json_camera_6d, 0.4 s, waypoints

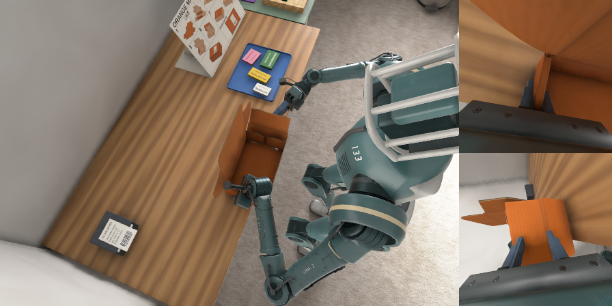R 175 -139 1203, -69 72 -8, 11 22 97, 45. L 27 157 1182, -33 24 91, 34 -87 35, 9. Base. Camera 1171, -6 -40 -91
{"right": {"position": [0.175, -0.139, 1.203], "rotation": [-0.713, -0.663, 0.227, 0.108, 0.217, 0.970], "gripper": 0.045}, "left": {"position": [0.027, 0.157, 1.182], "rotation": [-0.880, -0.426, -0.208, 0.339, -0.872, 0.354], "gripper": 0.009}, "base": [0.000, 0.000, 0.000]}

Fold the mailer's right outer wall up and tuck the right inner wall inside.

{"right": {"position": [0.143, -0.114, 1.195], "rotation": [-0.709, -0.668, 0.226, 0.122, 0.200, 0.972], "gripper": 0.075}, "left": {"position": [0.028, 0.161, 1.191], "rotation": [-0.875, -0.433, -0.216, 0.343, -0.869, 0.356], "gripper": 0.008}, "base": [0.000, 0.000, 0.000]}
